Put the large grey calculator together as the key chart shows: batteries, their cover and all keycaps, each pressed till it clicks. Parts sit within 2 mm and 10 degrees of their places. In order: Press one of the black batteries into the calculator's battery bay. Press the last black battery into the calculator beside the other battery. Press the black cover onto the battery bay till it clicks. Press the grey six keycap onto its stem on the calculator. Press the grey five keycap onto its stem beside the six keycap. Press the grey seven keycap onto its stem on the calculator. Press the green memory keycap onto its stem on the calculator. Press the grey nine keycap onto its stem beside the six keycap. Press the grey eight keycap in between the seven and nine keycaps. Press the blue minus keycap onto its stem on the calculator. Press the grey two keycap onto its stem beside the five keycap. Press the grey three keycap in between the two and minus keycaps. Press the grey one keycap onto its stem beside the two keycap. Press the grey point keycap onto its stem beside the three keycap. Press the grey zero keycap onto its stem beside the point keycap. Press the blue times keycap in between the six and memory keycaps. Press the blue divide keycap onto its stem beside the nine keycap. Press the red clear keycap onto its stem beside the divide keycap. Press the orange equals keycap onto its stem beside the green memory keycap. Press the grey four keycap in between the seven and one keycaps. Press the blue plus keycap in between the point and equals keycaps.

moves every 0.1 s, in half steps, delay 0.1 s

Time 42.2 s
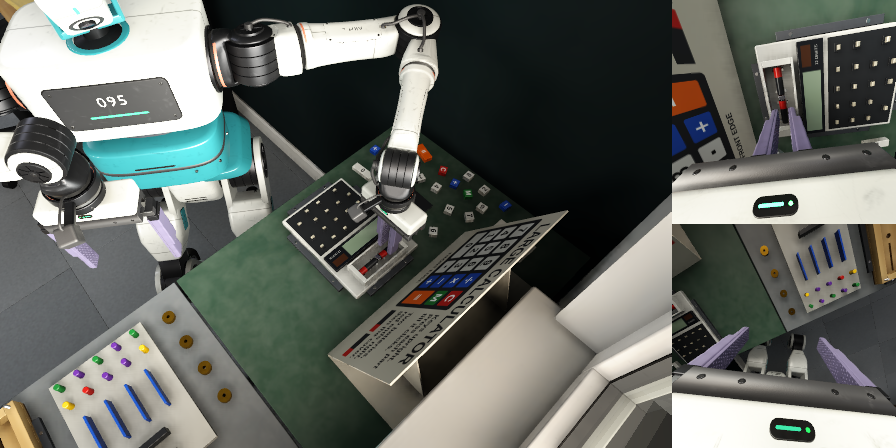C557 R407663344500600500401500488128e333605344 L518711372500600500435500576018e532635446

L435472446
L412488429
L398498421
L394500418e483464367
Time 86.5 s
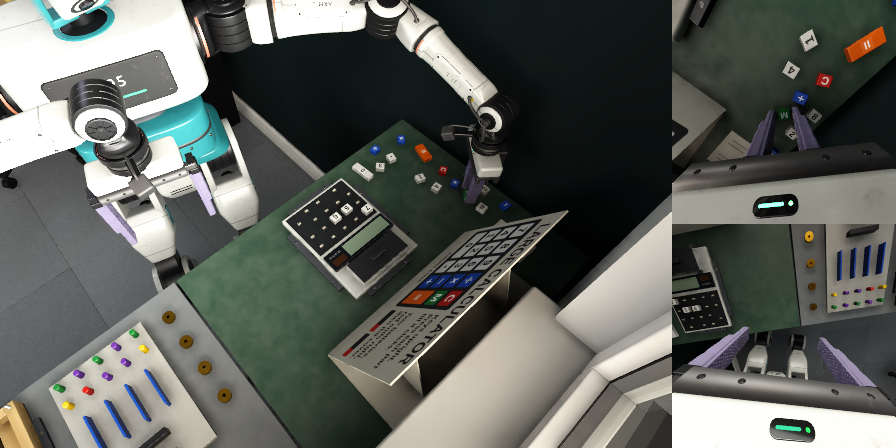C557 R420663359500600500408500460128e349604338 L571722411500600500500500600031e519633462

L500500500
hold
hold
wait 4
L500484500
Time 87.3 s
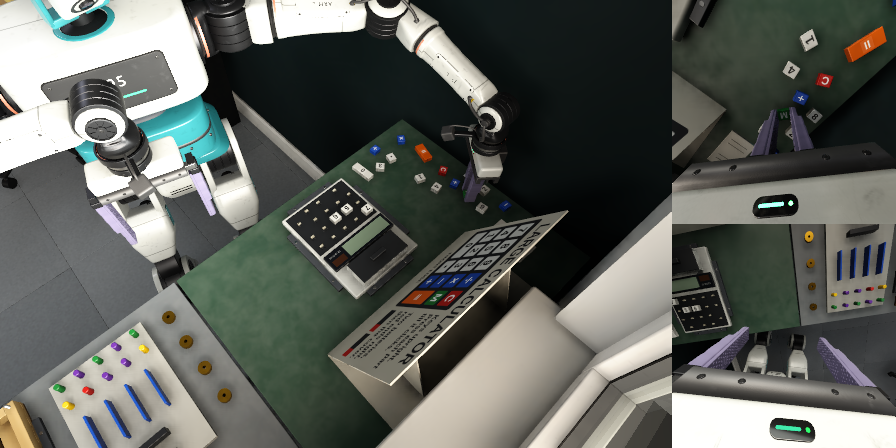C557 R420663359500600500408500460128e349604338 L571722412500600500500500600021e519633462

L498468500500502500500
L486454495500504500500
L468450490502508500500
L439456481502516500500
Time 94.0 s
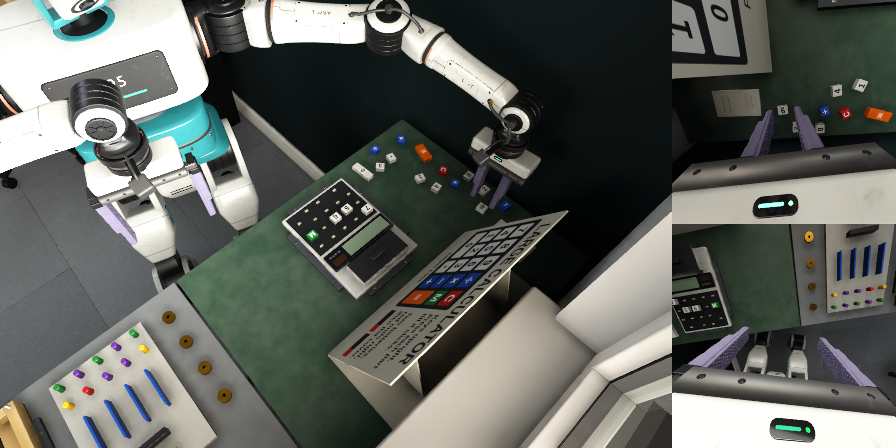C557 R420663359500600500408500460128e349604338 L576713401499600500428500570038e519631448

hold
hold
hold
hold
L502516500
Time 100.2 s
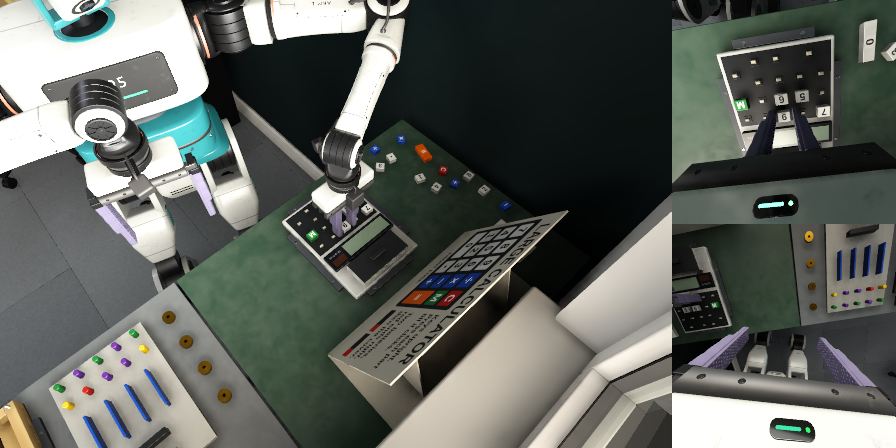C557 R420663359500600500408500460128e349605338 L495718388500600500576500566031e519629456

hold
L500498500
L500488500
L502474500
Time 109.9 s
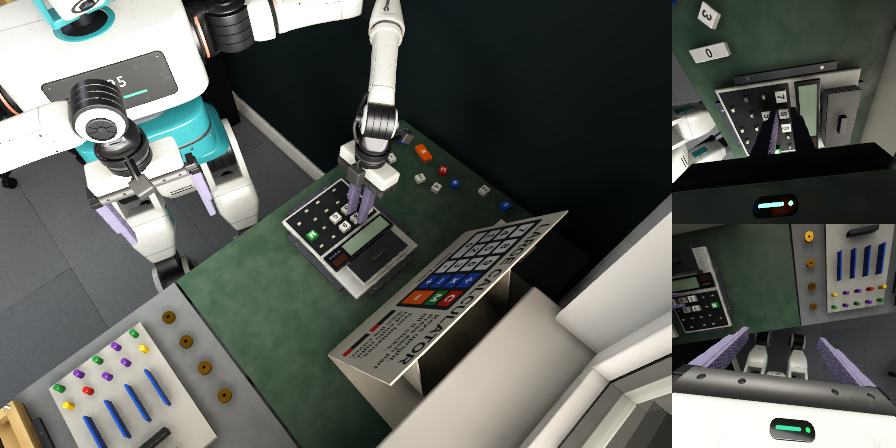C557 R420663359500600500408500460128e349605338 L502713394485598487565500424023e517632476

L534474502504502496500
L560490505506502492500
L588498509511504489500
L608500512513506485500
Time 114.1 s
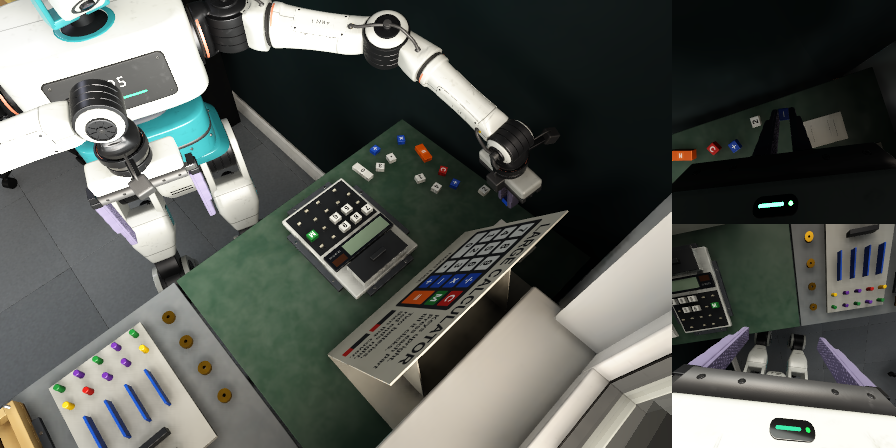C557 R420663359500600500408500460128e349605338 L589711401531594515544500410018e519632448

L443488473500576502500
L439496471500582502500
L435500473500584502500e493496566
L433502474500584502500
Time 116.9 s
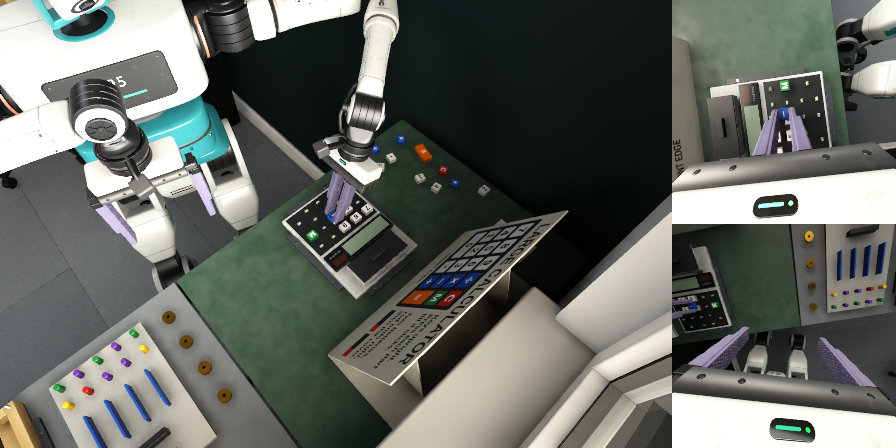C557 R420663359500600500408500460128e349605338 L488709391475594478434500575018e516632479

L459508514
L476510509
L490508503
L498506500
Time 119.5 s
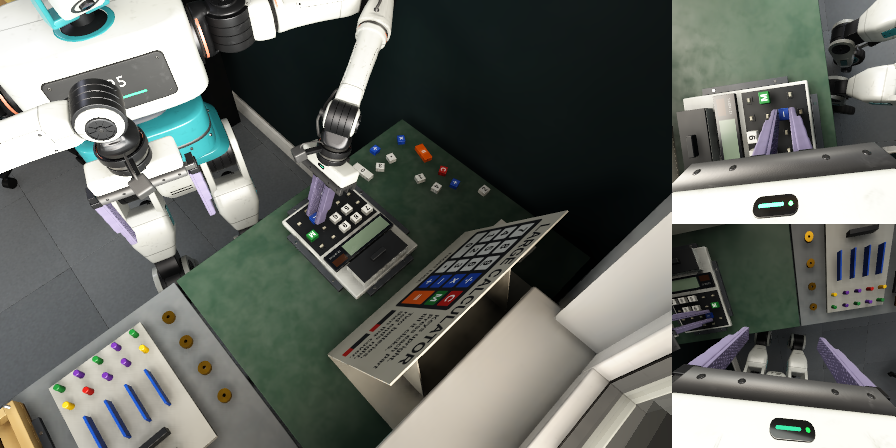C557 R420663359500600500408500460128e349605338 L478717394475594478435500576023e516633479

hold
L500494500
L502482500
L504470498
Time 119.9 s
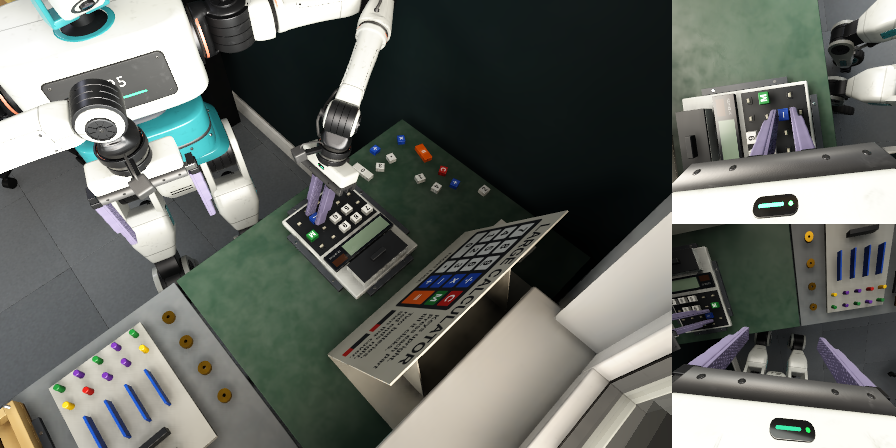C557 R420663359500600500408500460128e349605338 L478716394474594478435500576023e516633479

L506462498
L520468497502502500512
L546484492502502498500
L577496490504500494500
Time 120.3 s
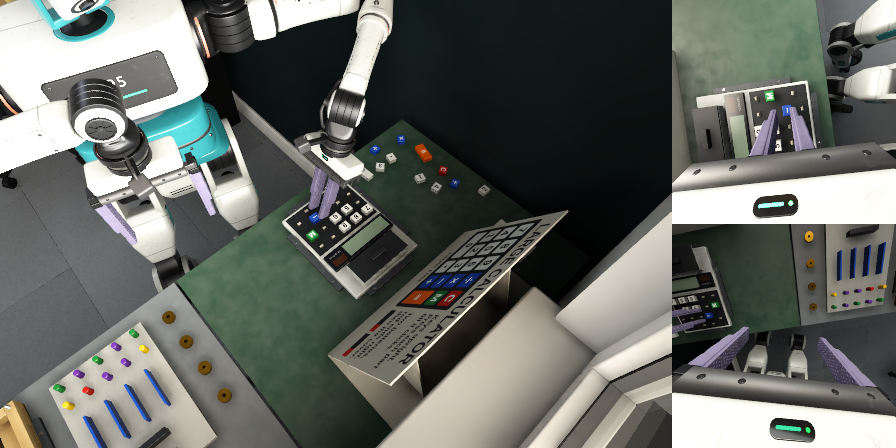C557 R420663359500600500408500460128e349605338 L482709394475594478435500576023e515633481

L603500491506500492500
L618500494509500490500
L624500499509500490500
Re500500500 L624502505509502490500e507490476
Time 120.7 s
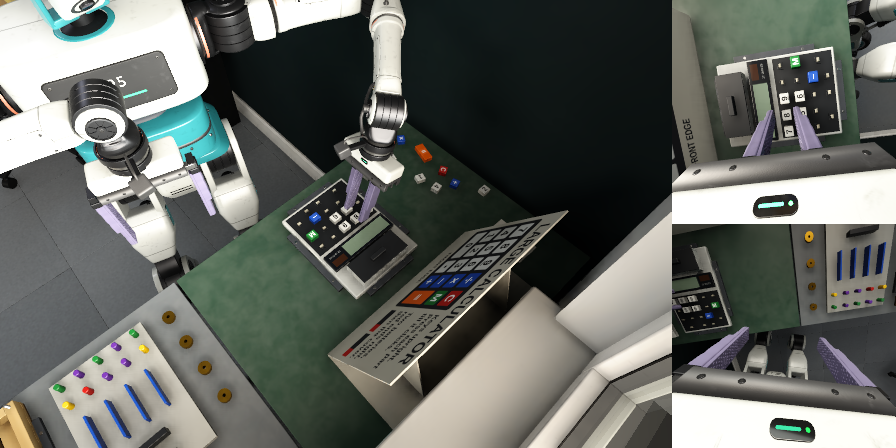C557 R420663359500600500408500460128e349605338 L505709392480596483435500576035e516632478

L624502511509502488500
L623500517507500488500
L621502524507500488500
L621502528509500488500
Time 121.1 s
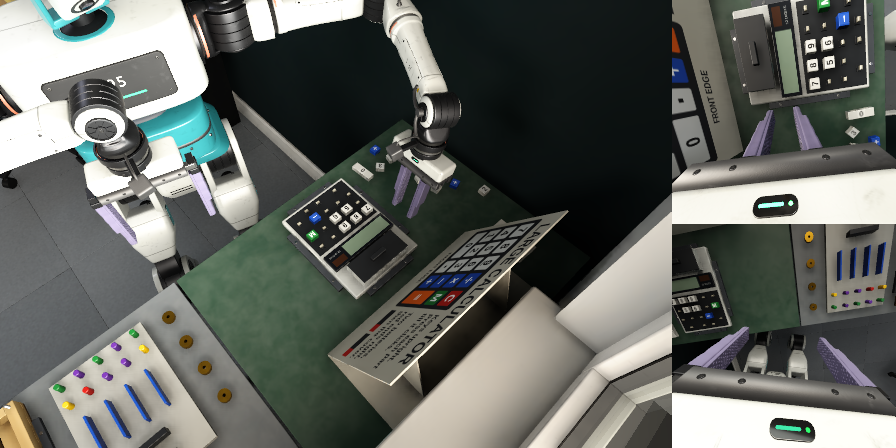C557 R420663359500600500408500460128e349605338 L532709395486598489436500577035e517631473

L620500534509500488500
L618500540509500488500
L616502548509500488500
Re500500500 L612506550509500488500e504494462
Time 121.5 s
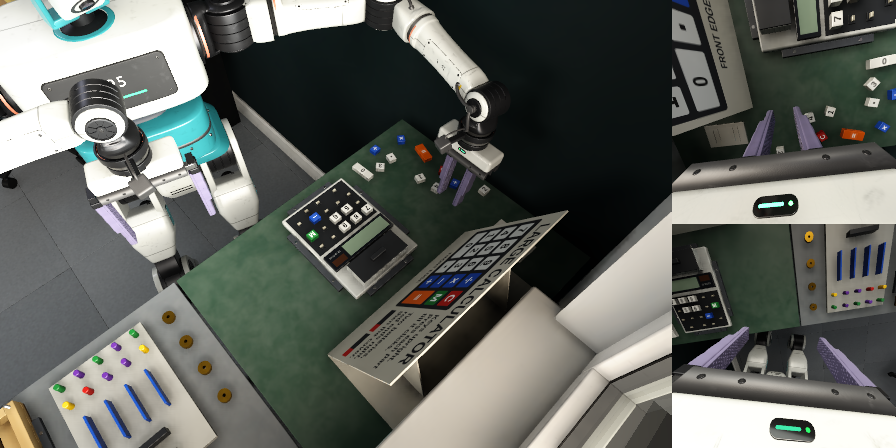C557 R420663359500600500408500460128e349605338 L558709403493600495436500577035e518631467

L601512551507500488500
L582518542507500490500
L554524531
L529522516502502494500
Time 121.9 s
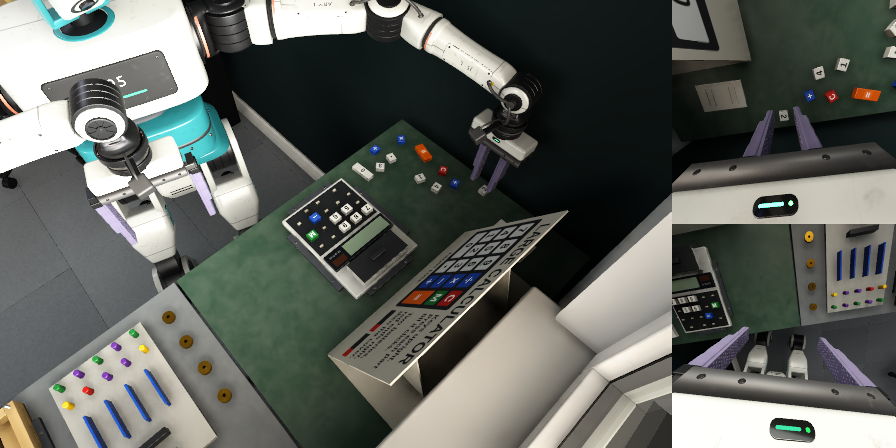C557 R420663359500600500408500460128e349605338 L578712412498600499436499577035e519631458

L514516507
L504510504
hold
hold
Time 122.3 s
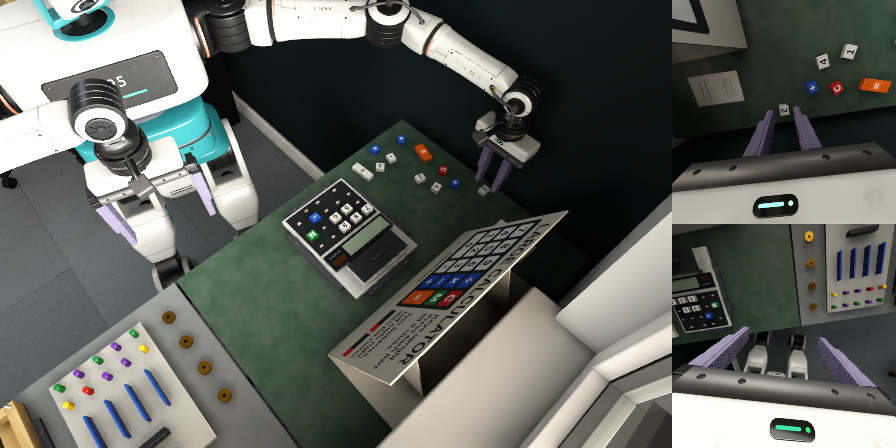C557 R420663359500600500408500460128e349605338 L580715414500600500437500577035e519633455

hold
L500514500500498500500
L502528500500496500500
L502532500
L500528500
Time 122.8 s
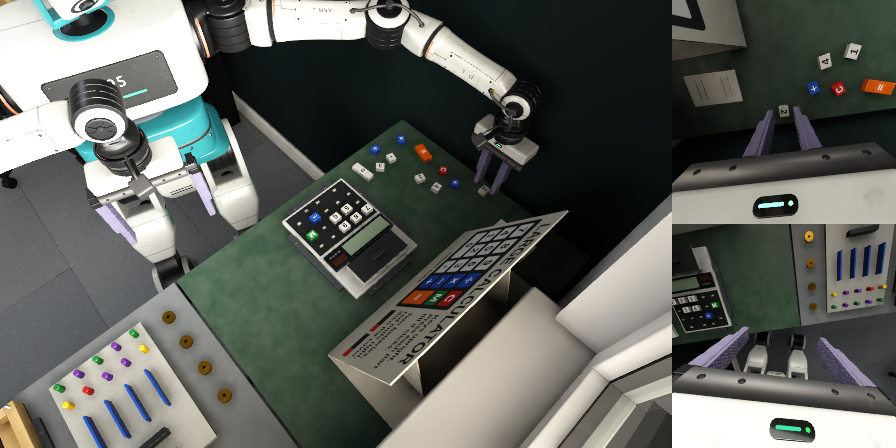C557 R420663359500600500408500460128e349605338 L580718414500600500436500576035e519634455

L498518500
L500508498
hold
L500502500
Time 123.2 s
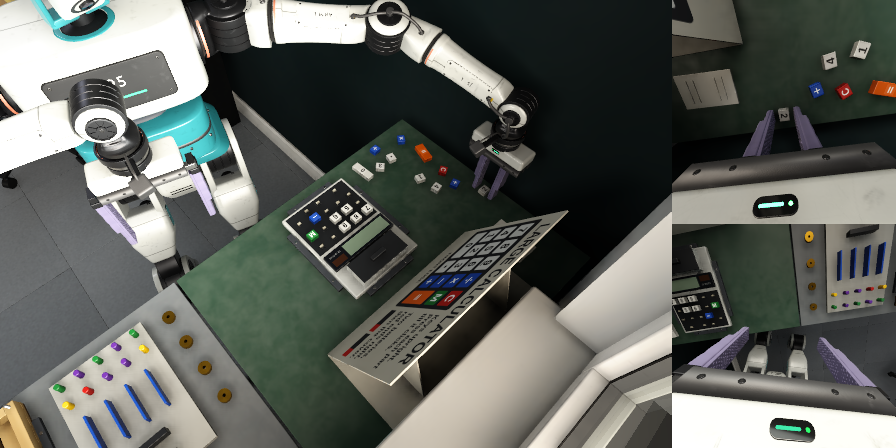C557 R420663359500600500408500460128e349605338 L580722414500600500435500576035e519636453

L500500502500500500465
hold
hold
hold
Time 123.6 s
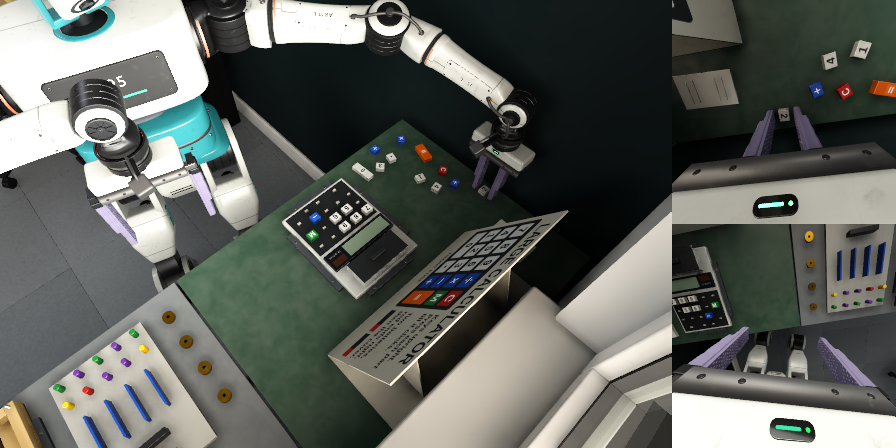C557 R420663359500600500408500460128e349605338 L580722414500600500435500576035e519636453

hold
hold
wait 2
L500484500
L498466498500498500500
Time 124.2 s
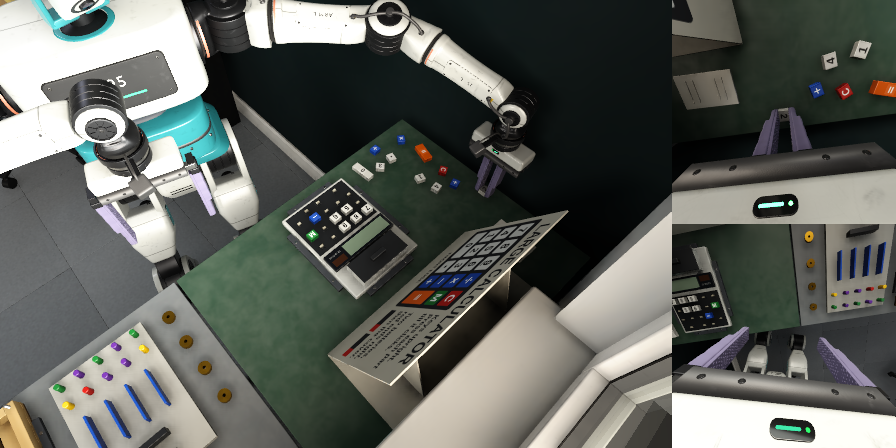C557 R420663359500600500408500460128e349605338 L580722414500600500435500576018e519635454

L486450491500492500500
L469442482500482500500
L442442467500466502500
L414450451500452502500
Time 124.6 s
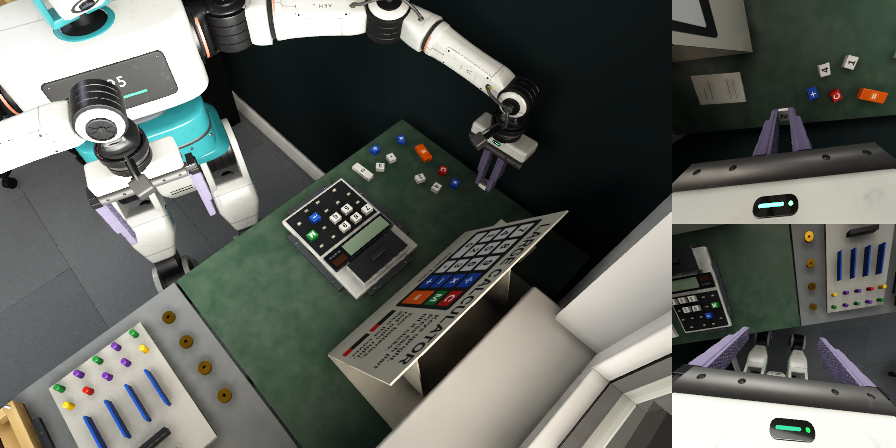C557 R420663359500600500408500460128e349605338 L577712412501600500430501572018e519631459

L397468440502444502500
L389488436500438502500
L387500434500434502500e498490496
L385502432500434504500e501488480
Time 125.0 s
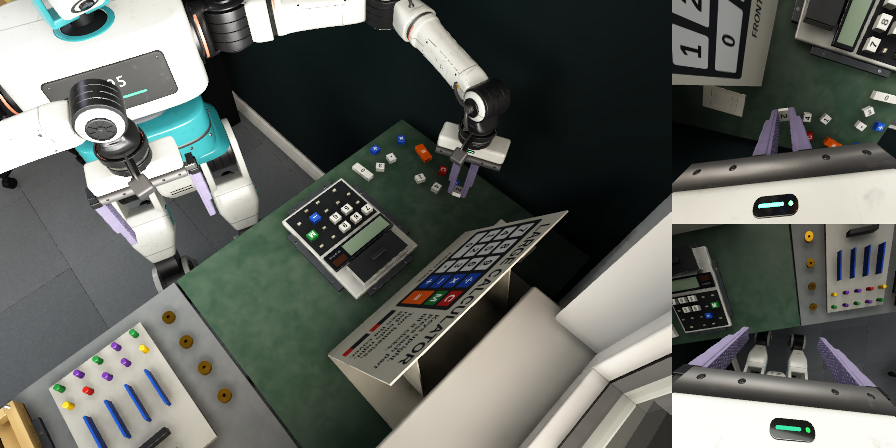C557 R420663359500600500408500460128e349605338 L556704400501600500407501537018e519629465

L385500432500436504500e502488470
L385502434500436502500
L385502434500434502500
L385500434498434502500
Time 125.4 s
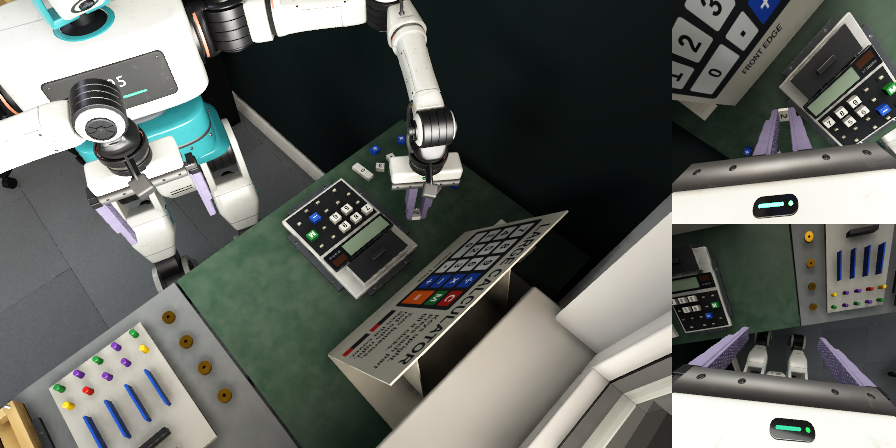C557 R420663359500600500408500460128e349604338 L531704385501600501401501489018e519626458

L387500434498434502500
L387500434500434502500e490484423
L387500434500434502500
L387500434500436500500
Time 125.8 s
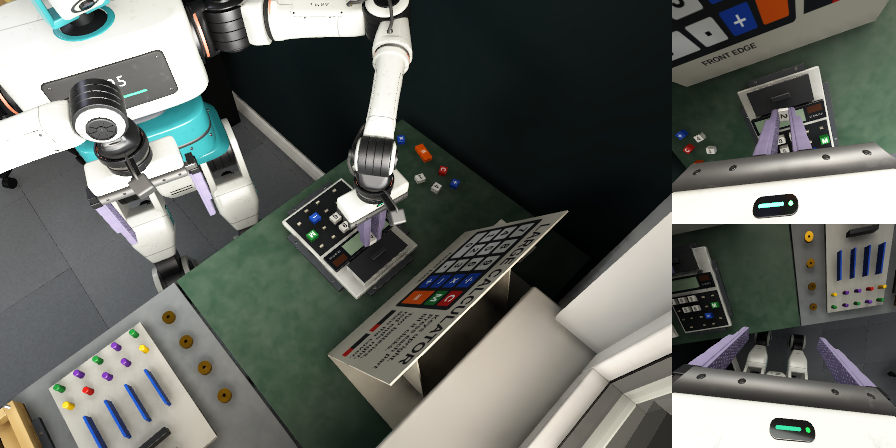C557 R420663359500600500408500460128e349605338 L506705371500600500418500442018e518624444

L387500434500436500500
L387500434498434500500e461488406
L387500434498434502500e453488407
L389500436498436502500
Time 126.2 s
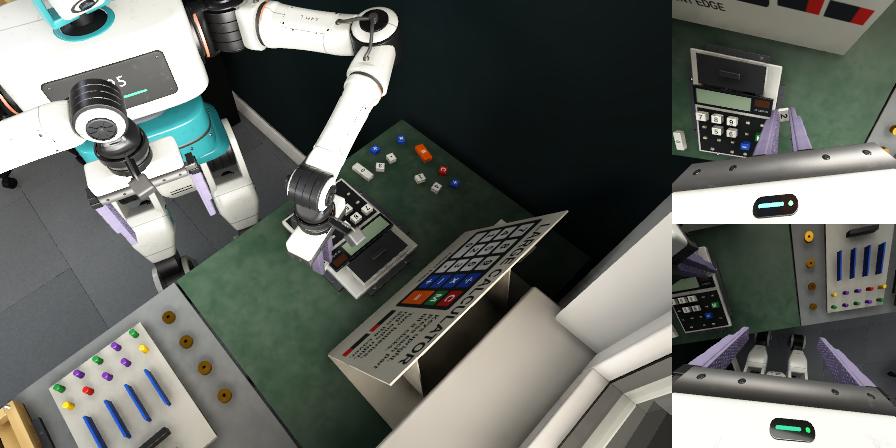C557 R420663359500600500408500460128e349605338 L480705356501600501455501410018e511622423

L395500440500440502500
L407502445500446500500
L434504460498460500500
L459504476498476500500
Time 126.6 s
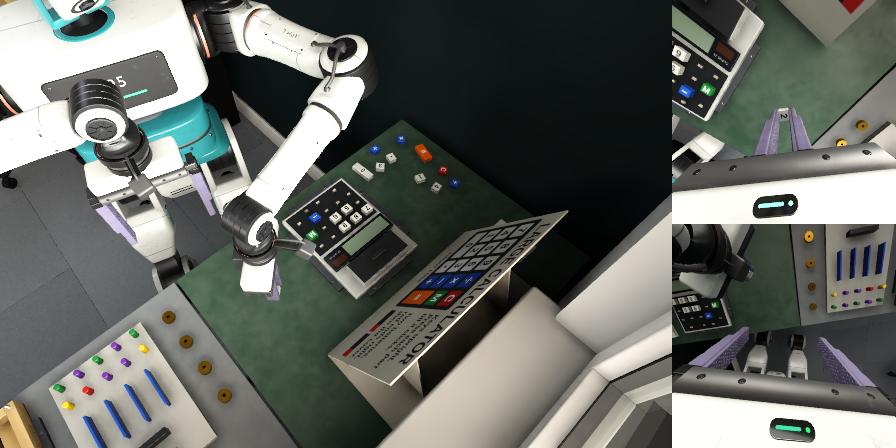C557 R420663359500600500408500460128e349605338 L457705343500600501499501400018e497621404

L483504489498488502500
L496504496
hold
hold
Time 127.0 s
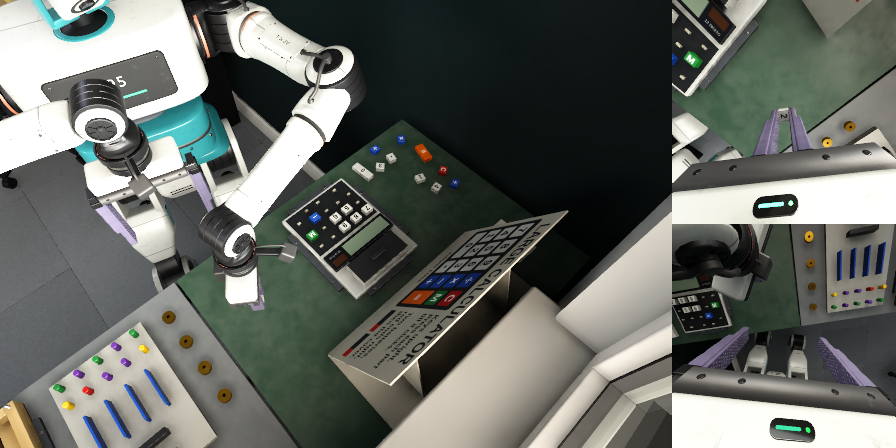C557 R420663359500600500408500460128e349605338 L452706340500600500511500401018e494622400

hold
B500500501
B499500507
B498500519
L500500502 B496500533
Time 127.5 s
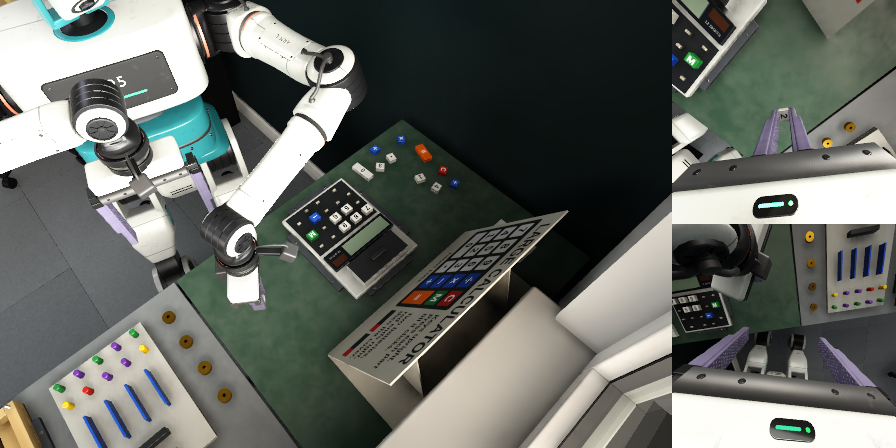C557 R421663359500600500409500459128e349605338 L453706340500600500512500401018e494622401

R502500502 L502500502 B494500545
B493500555
B493499564
R502500500 B492499570
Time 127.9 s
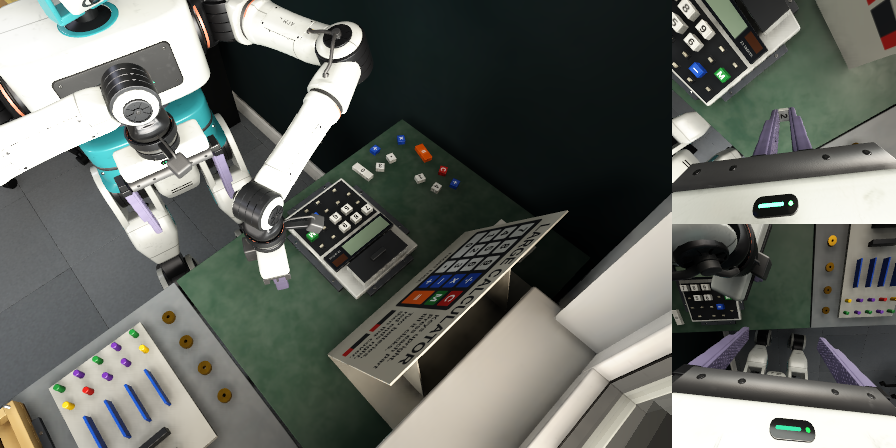C557 R430663368500600500415500448128e363605337 L465706353500600500525500403018e498622419

L500500502 B491499573
B491500573
B491500571
B492500566
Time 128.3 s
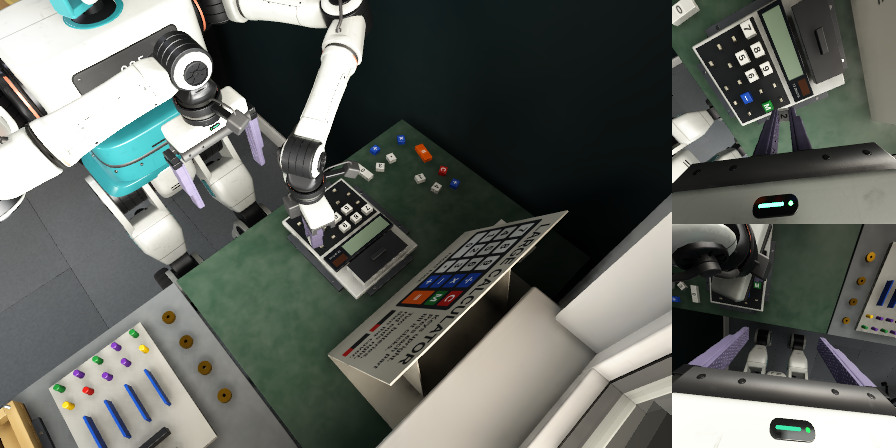C557 R446663386500600500430500428128e391605340 L482706380500600499548500412018e498622456

B493499559
L500500498502500500500 B494499549
B496500538
R498500498 B497500526
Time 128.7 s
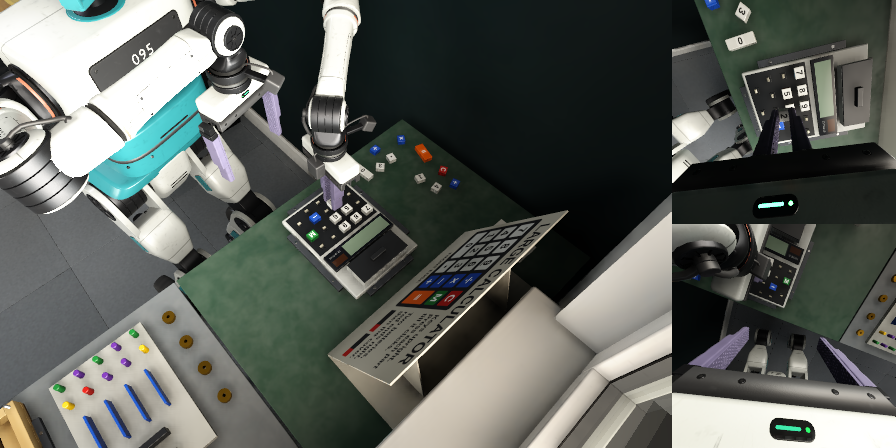C557 R453663401500600500444500417128e405605345 L490706401500600500562500422018e493622476

L500500498 B498500513
L498500498
L498500498
hold
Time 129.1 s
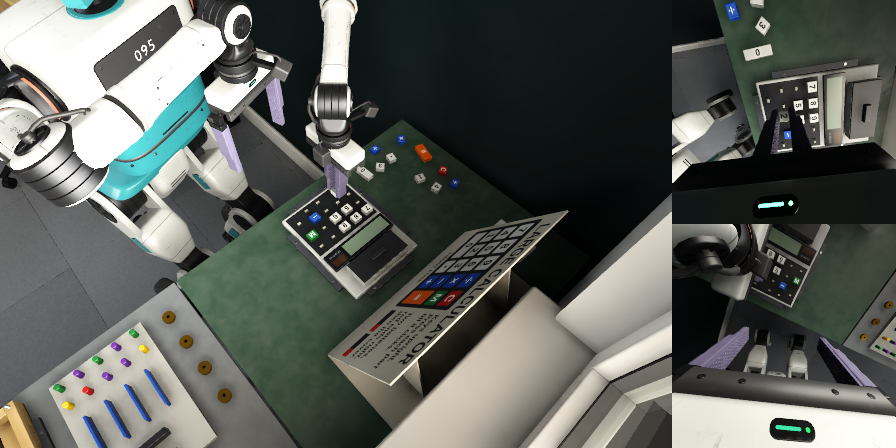C557 R454663404500600500447500415128e407605346 L491706405500600500565500424018e492622479

R500500500
hold
hold
L500506500
L502512502
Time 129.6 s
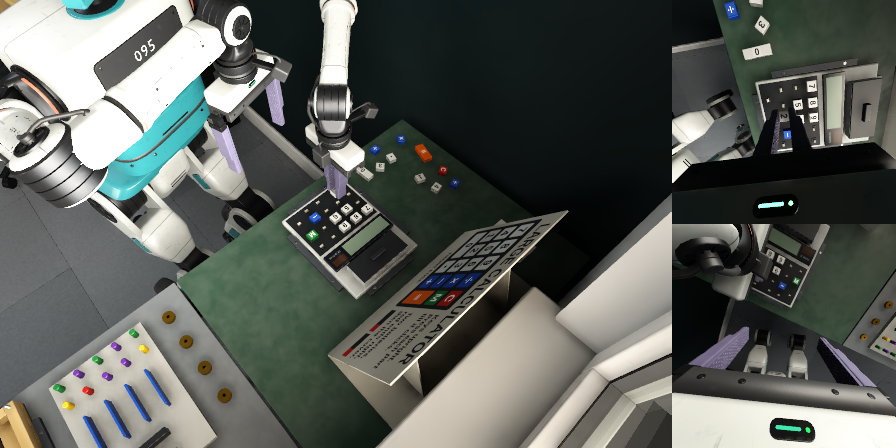C557 R454663403500600500446500416128e407605346 L491706405500600500565500424018e492622478

L502518502
L502524502
L500522502500498498500
L500514502
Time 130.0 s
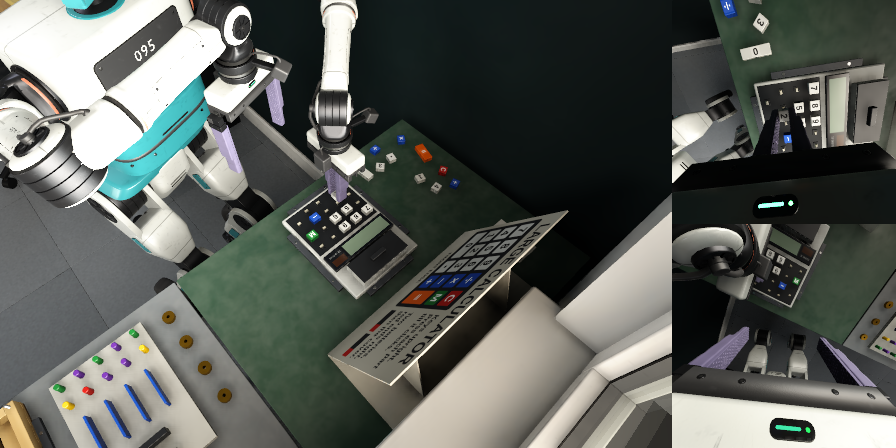C557 R454663403500600500446500416128e407605346 L492710406500600500565500424018e492624478

L500506500
hold
hold
hold
L500510502
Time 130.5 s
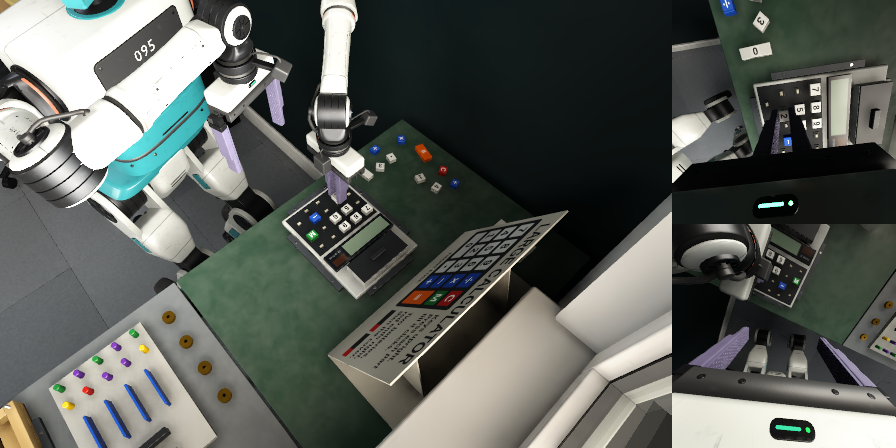C557 R454663403500600500446500416128e407605346 L492712406500600500566500424018e492624478

L502522502
L502522502
L500518500
L500516500
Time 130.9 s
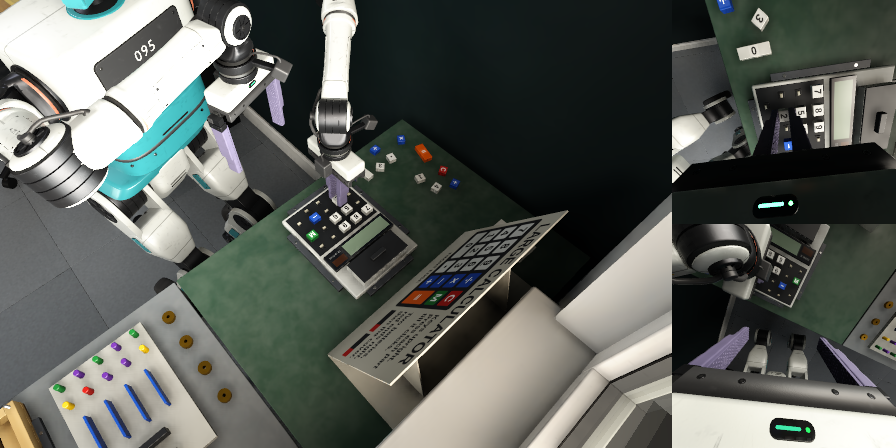C557 R454663403500600500446500416128e407605346 L492715406500600500566500424018e493626478

L500516500
L500520500
L500526500
L500518500
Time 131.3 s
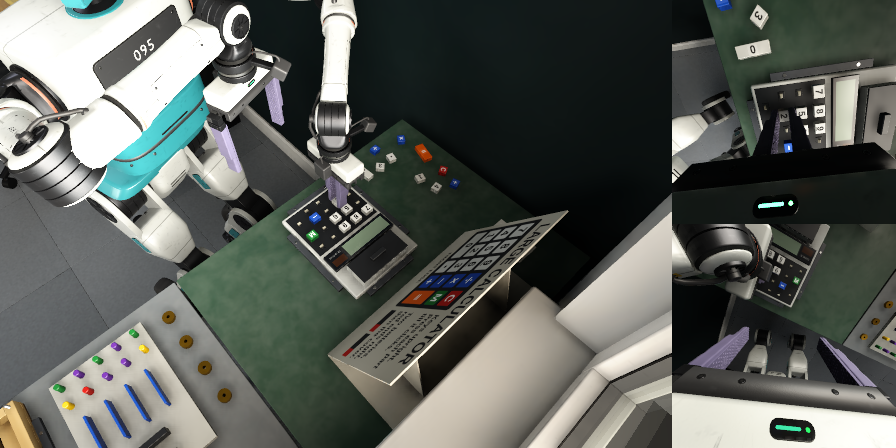C557 R454663404500600500447500416128e407605346 L492717406501600500566500425018e493627477

L500508502
L500506502
hold
hold
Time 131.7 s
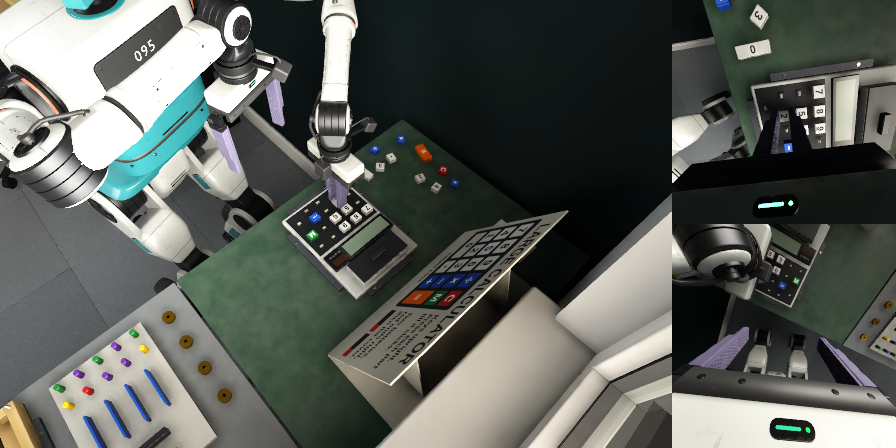C557 R454663403500600500446500416128e407605345 L492717406500600500566500424018e493627478

L500506500500502500510
L500506500500502500505
L500506502500500500500
hold
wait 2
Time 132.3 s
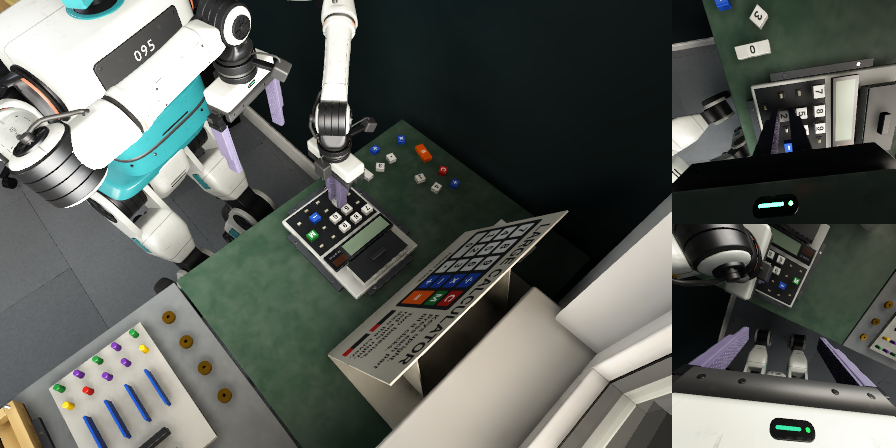C557 R454663403500600500446500416128e407605346 L492717406500600500565500424018e493627478

hold
hold
L500492498
L500480500
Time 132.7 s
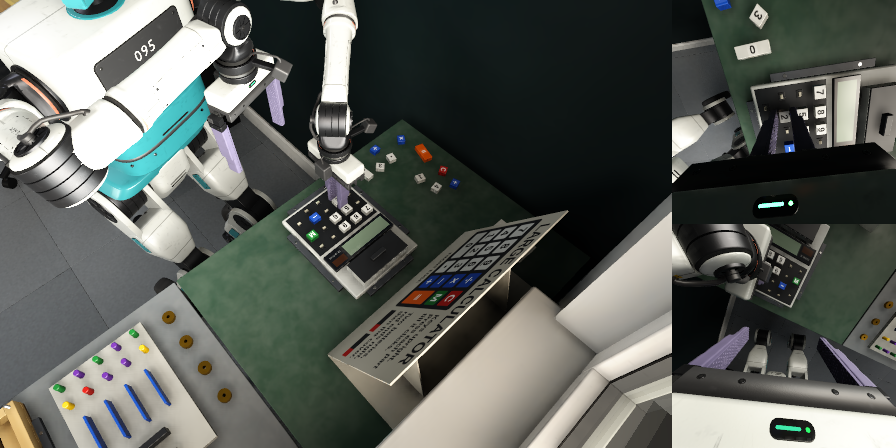C557 R454663403500600500446500416128e407605346 L492718406500600500565500424023e493628478

L502468502
L504460504500504500500
L517466517500514500505
L536482536500530500500
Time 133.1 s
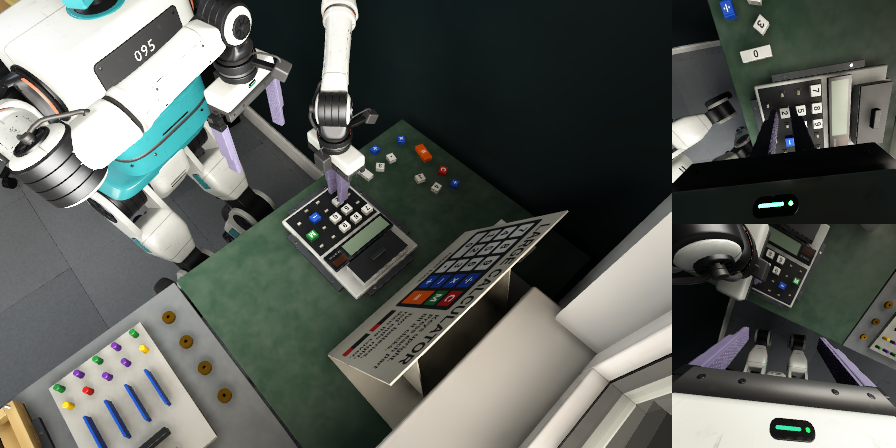C557 R454663403500600500446500416128e407605346 L492710407501600500563499422023e493625479

L555496559500548502500
L574500578500564500500
L582504586500570500500
L578512582502568500500
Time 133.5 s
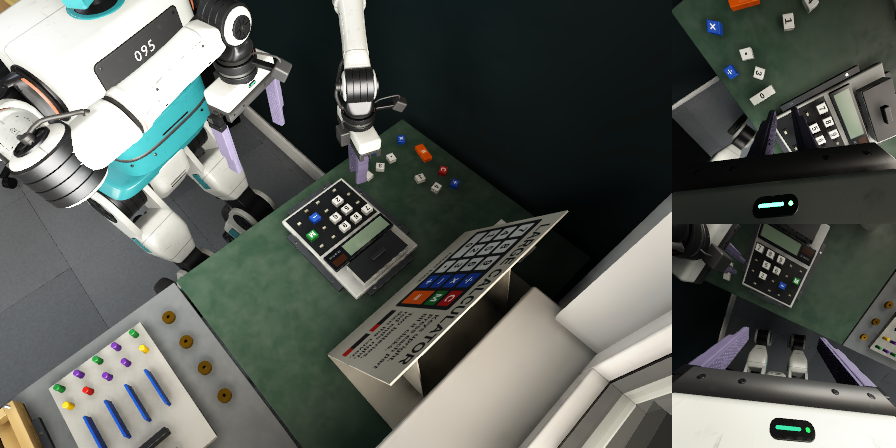C557 R454663403500600500446500416128e407605345 L506709421500600499528499404028e494624492

L565518567502556498500
L544522546500538498500e499504528
L523520525500522500500e499504512
L508514508
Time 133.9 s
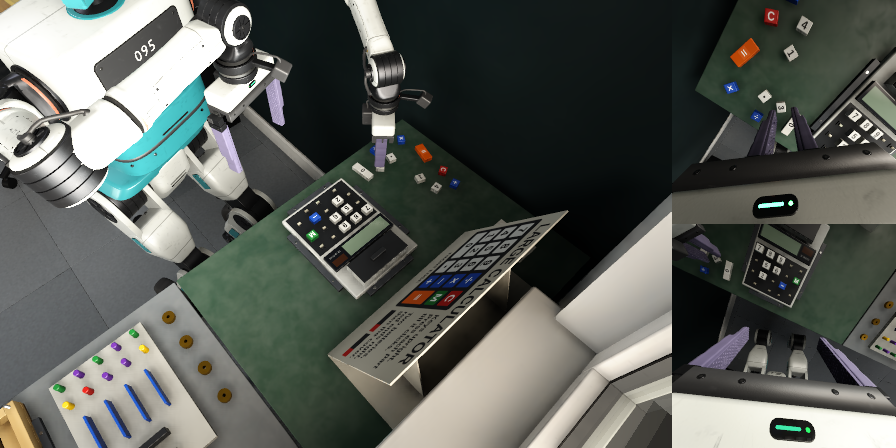C557 R454663403500600500446500416128e407605345 L518713434500600500492500400028e494627503

L502510500
hold
hold
hold
L500514500
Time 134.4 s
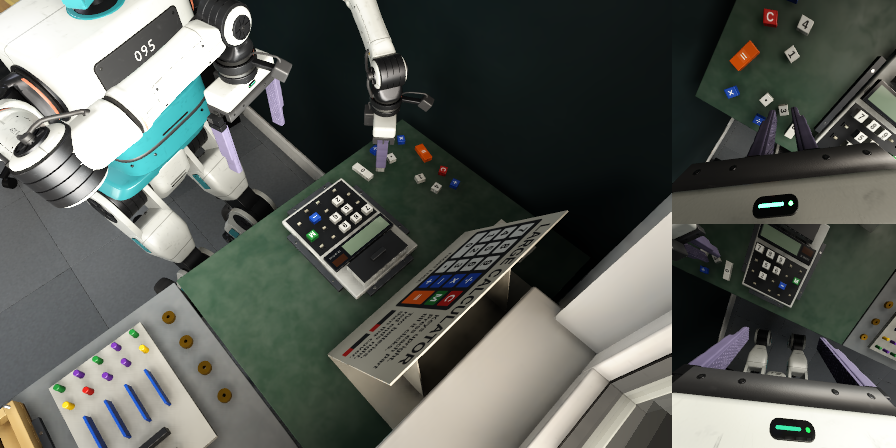C557 R454663403500600500446500416128e407605346 L519715434500600500490500401028e494628503

L500528500500498500500
L500532502
L500528502500498500500
L500518500
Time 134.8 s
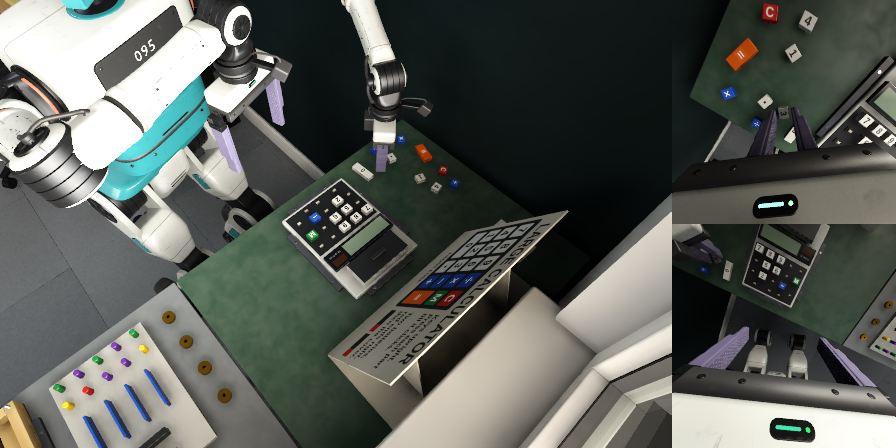C557 R454663403500600500446500416128e407605346 L519719434500600500491500400028e495630502

L500508500
L500504500
hold
hold
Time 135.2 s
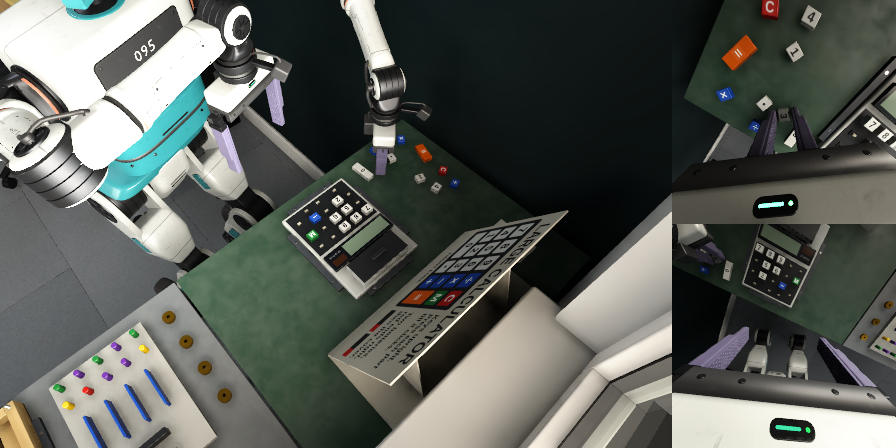C557 R454663403500600500446500416128e407605346 L519722434500600500491500400028e495631502

L500500500500500500472
hold
hold
hold
hold
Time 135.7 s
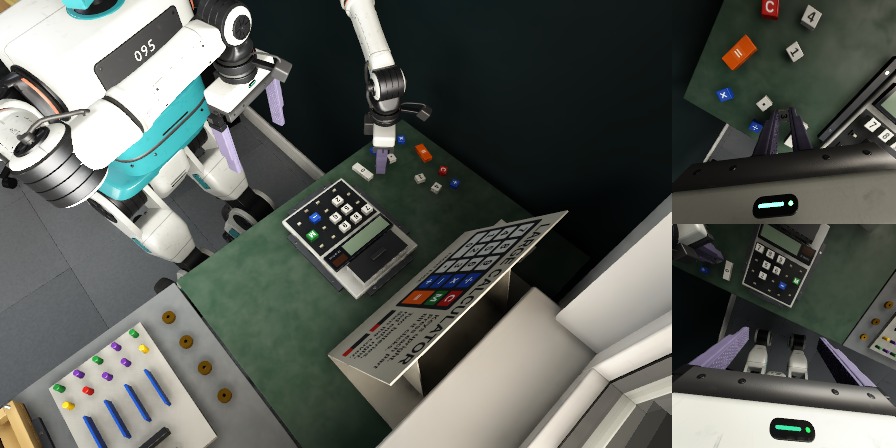C557 R454663403500600500446500416128e407605346 L519722434500600500491500400018e495631502

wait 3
L500484500
L498468498
L489454487500492500500
L475448475500482500500
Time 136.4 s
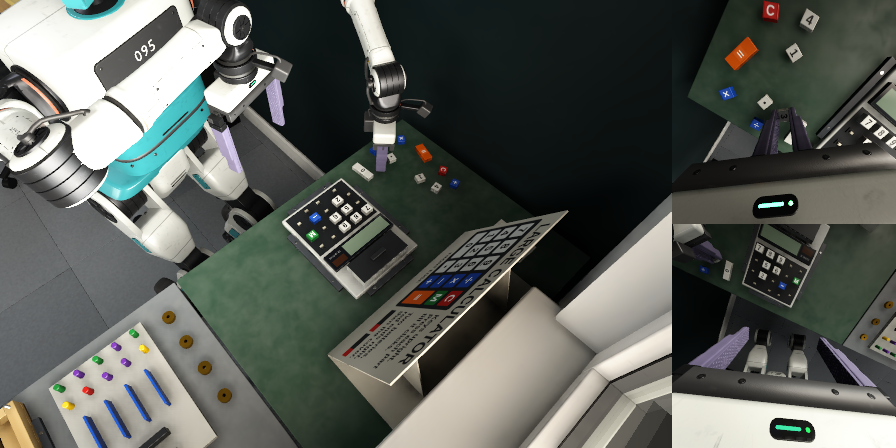C557 R454663403500600500446500416128e407605346 L519719434500600500491500400018e495630502

L451456449500468500500
L430470426500452500500
L414486413502442500500e498482426
L411496407500440502500e493484411
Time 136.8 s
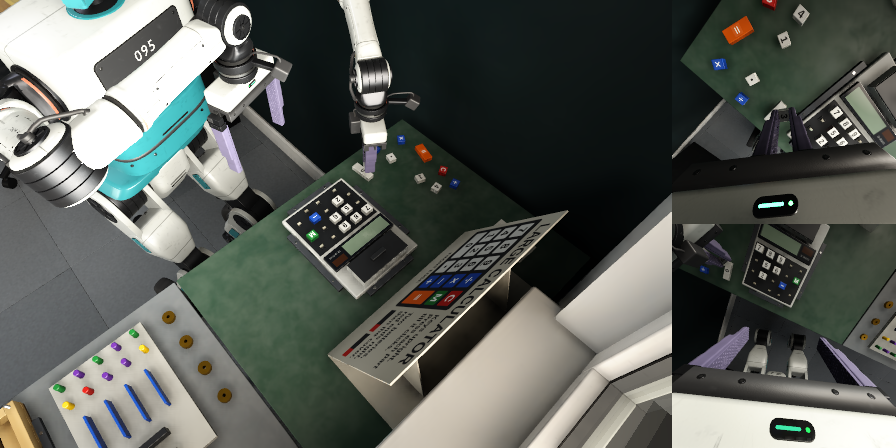C557 R454663403500600500446500416128e407605346 L509710424501600500516500401018e495625496

L413502411500442502500e489492413
L422504422500446502500e486500423
L443508441498460500500e487504441
L466512464498476500500e492508468
